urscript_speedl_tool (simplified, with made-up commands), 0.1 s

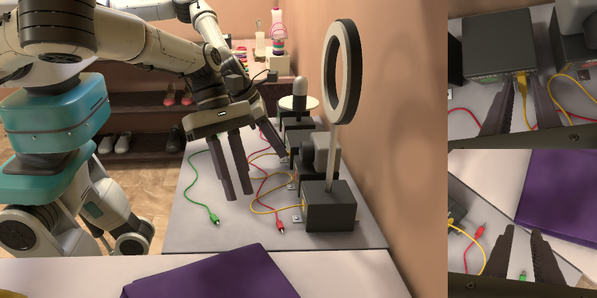R 10 407 582, 24 87 -44, -88 0 -48, 26. L 133 478 873, 50 86 -1, -2 0 -100, 26. Base. Camera 529, -2 47 88, 100 5 0

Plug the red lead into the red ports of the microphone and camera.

right: speedl(in_tool([0.000, 0.000, 0.000, 0.00, 0.00, 0.00]), a=5)
right: rq_move(202)
left: speedl(in_tool([-0.002, 0.003, -0.024, 0.05, 0.00, -0.06]), a=5)
left: rq_move(203)
set_base([0.000, 0.000, 0.00])
